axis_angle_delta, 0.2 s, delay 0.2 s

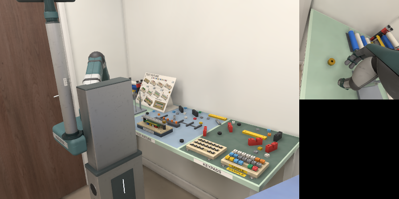R 617 -420 940, 1 1 -100, 77 -64 0, 40, tips 15 20 124, 24 74 126, 6 74 125. Base. Camera -987 507 1518, 72 -62 -30, -66 -74 -6

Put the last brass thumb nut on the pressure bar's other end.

position: 5.2 0.1 -1.6; rotation: -0.15 0.13 0.98 4.0; gripper: 4.0; thumb: 0.0 0.0 0.0; index: 0.0 0.0 0.0; middle: 0.0 0.0 0.0
base: 0.0 0.0 0.0
